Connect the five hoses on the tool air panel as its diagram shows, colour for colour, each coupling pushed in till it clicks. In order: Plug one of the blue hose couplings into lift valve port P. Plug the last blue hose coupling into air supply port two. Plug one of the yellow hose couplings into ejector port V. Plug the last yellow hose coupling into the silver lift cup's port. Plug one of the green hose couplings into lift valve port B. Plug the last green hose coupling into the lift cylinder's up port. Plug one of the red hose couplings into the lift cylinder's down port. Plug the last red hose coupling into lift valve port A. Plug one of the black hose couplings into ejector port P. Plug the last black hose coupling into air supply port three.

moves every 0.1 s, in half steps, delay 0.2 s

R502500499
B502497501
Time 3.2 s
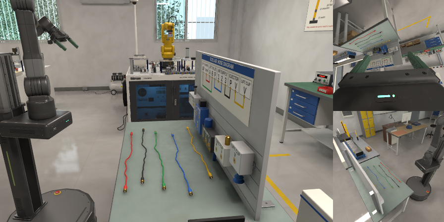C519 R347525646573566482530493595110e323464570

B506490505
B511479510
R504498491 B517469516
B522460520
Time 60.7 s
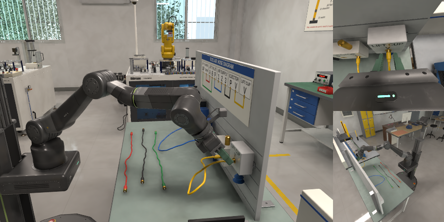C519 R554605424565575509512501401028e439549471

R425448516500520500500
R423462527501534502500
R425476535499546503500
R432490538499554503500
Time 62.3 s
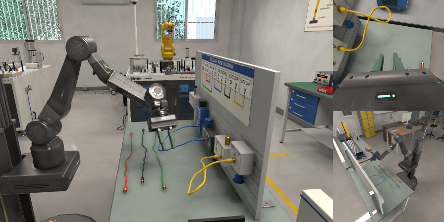C519 R505609450525577441408500461028e414518503

R482580502500520500500
R493562493500506500500
R495536492
R497514495
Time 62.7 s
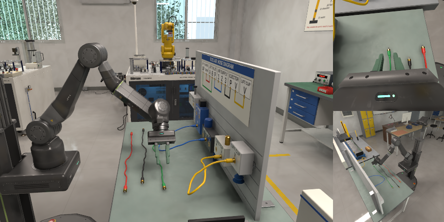C519 R498629454507577437401500489028e424525505

hold
hold
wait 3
R500506493
R502516485500498500500
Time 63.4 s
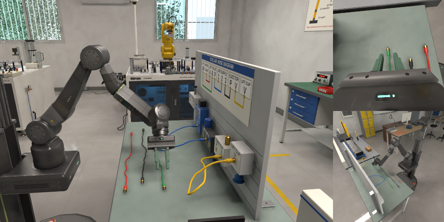C519 R498632453507578437401500489028e427527504

R504536472500494500500
R503552467500492500500
R500556474
R500548488
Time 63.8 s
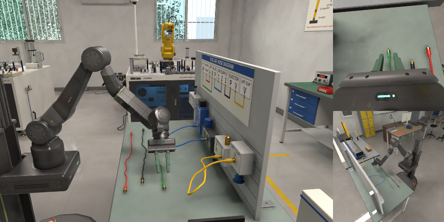C519 R499636449508578438401500487028e429529502

R500530496499498498500
R499514498
R498502501
hold
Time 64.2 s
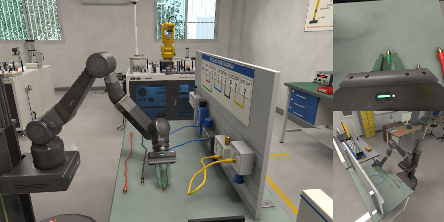C519 R500646446509578438401499485028e434534498

hold
R498498501500500500472
hold
hold
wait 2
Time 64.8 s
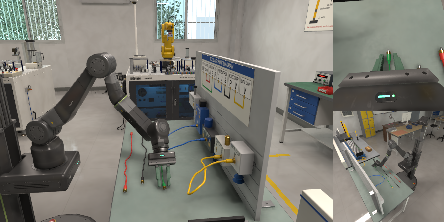C519 R500647446510578438401500484028e434535498

hold
hold
hold
R498490501
R498478501
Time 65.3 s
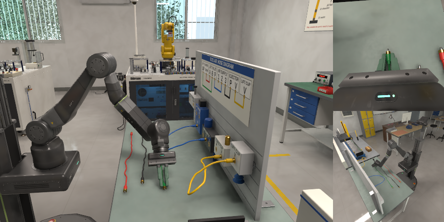C519 R500647446510578438401500484012e434535498

R497450511
R499424524500496500500
R501410551500484500500
R505410577500472500500
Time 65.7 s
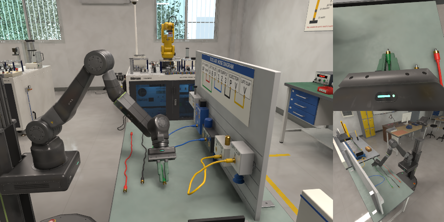C519 R500640447510578438401500484012e432532499

R507420595500458500500
R509434601500450500500
R510448602500446500500
R512456606500444500500
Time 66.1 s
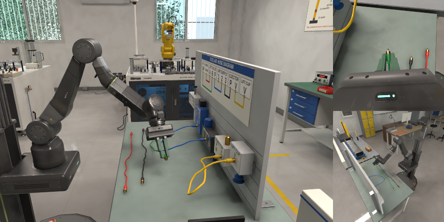C519 R501622464525577442408500460012e418520507

R514464609503444501500
R513468612503444501500
R516472613500444500500
R517476614500444500500
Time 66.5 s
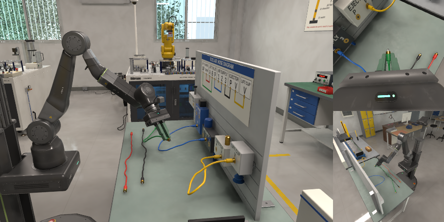C519 R503613487546578457432500427012e405513513

R518482616502446499500
R521486617502446499500
R525490619500444500500
R529496619501446502500
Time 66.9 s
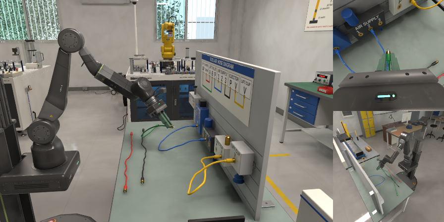C519 R507608512560577479467500406012e398510517

R539502619501454502500
R553508615500464500500
R569514591500478500500
R579516562502490499500
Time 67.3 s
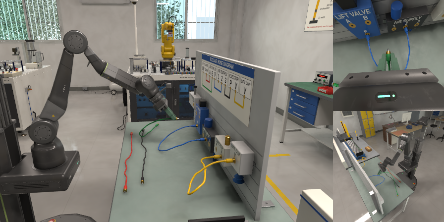C519 R513608535563578500499500400012e400512523

R571510534
R552502512
R531498500
R515498498
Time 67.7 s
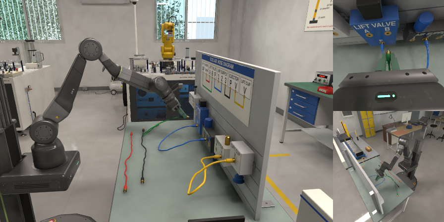C519 R528611550562578506510500400012e413520530

hold
hold
hold
hold
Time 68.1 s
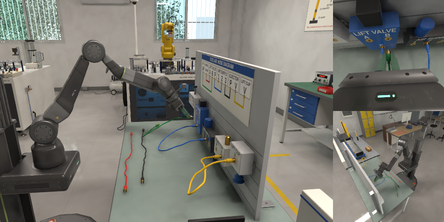C519 R533611551563578506510500400012e416522531

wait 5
R499498498
hold
R498498497
hold
hold
R504498500
R513498499
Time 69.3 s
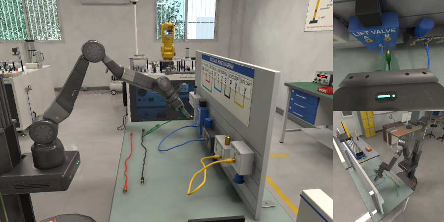C519 R533611550563578506510500400012e416522531

R521498499
R521498499
R518498498500498500500
R518496498
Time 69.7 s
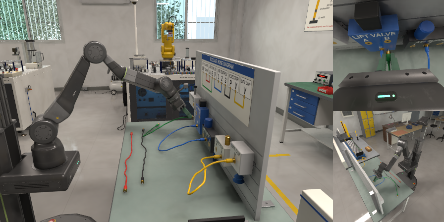C519 R536611550563578506510500400012e418524531

R513496499
R512498500
R512498500501500497500
R512498500
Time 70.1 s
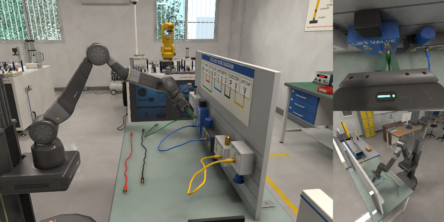C519 R539611550563578507511500401012e421526532

R513498499
R516498499
R521498499500500496500
R523500500
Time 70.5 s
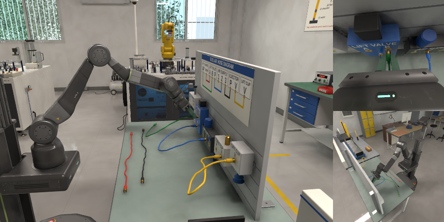C519 R541611551563578507511500401012e422527532

R529500501500502493500
R533500500502502492500
R533500500502500492500
R531500500
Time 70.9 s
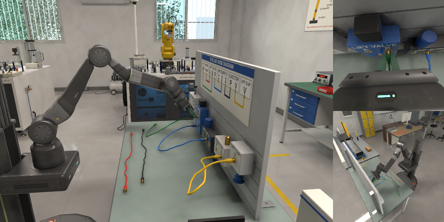C519 R542611551562578506510500401012e423528533

hold
hold
R513498499500500496500
R503498498501500497500
R496498498
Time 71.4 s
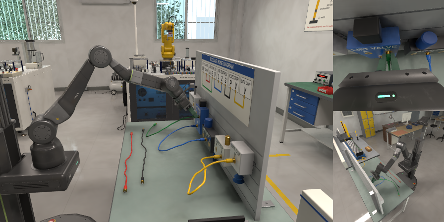C519 R543611551563578507510500401012e424529533

R491498496500500500500
R491498496500500500500
hold
hold
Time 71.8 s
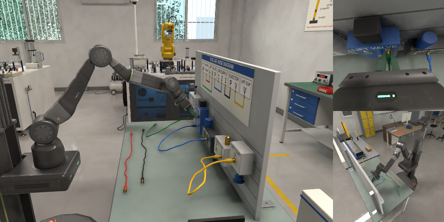C519 R543611551563577507510500401012e423528532

R496496498500500500500 B500500500
hold
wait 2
R497498499
hold
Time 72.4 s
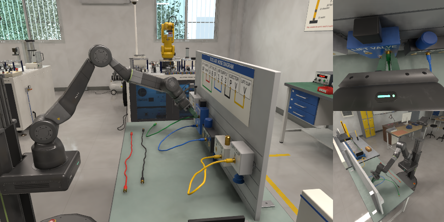C519 R543611551563577507511500401012e423528532

hold
hold
R497498499500500500516
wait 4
R499498498
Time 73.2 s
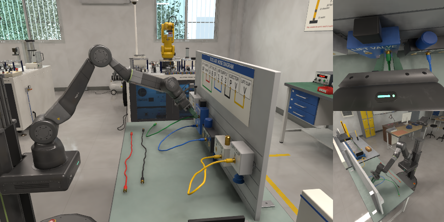C519 R543611551563577507510500401028e423528532

R496496498
R486492497
R472486496
R447476502
R423472513500496500500
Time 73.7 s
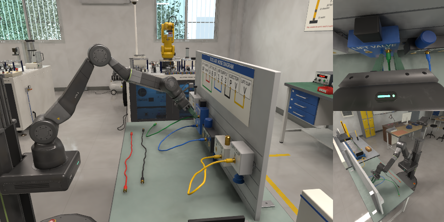C519 R542611551563577507510500401028e422527532

R404476534500482500500
R396490556500466500500
R399502572500454500500
R406512580499448503500
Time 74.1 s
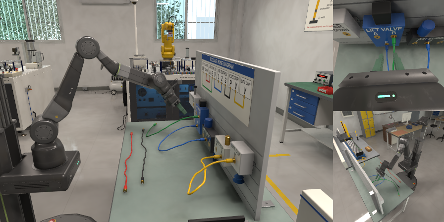C519 R524606555563577513519500402028e410518530

R414520585499446503500
R418522587499444503500
R420526590499444503500
R421528592499442503500
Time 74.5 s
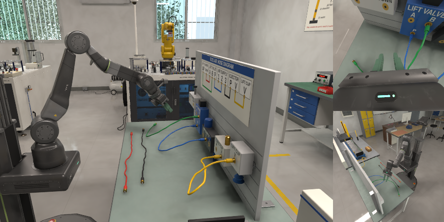C519 R504609572553577534554500416028e399513530

R426534593499442503500
R431540593500446500500
R441552594503456498500
R452560586506466499500
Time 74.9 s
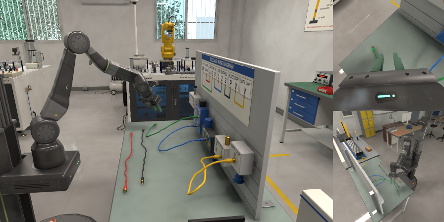C519 R488616591535579551583500444028e398513533

R473560566506482499500
R490552541508494497500
R499534522506498499500
R501516506
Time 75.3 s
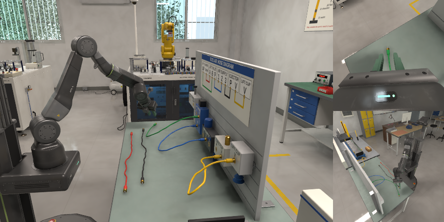C519 R480627606525577559592500461028e403518541

R500504500
hold
hold
hold
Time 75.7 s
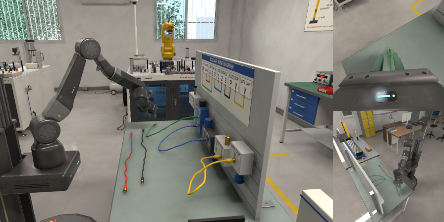C519 R480632609525575561593500462028e406520544

hold
R500502500495500503500
R501508502489500505500
R503518508481500507500
R504526514478500509500
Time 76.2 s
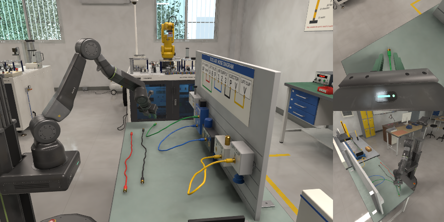C519 R480632609524576560593500462028e406521544

R507540519481500507500
R510548520490500504500
R507544515500500500500
R503532508510500496500
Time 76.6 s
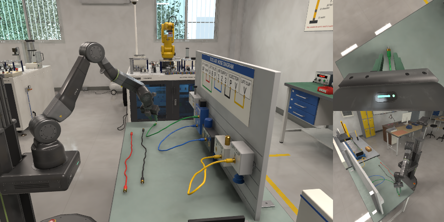C519 R481640613519586548593500462028e409525551

R500518504521500492500
R502508503528500488500
R501502502521500489500
hold
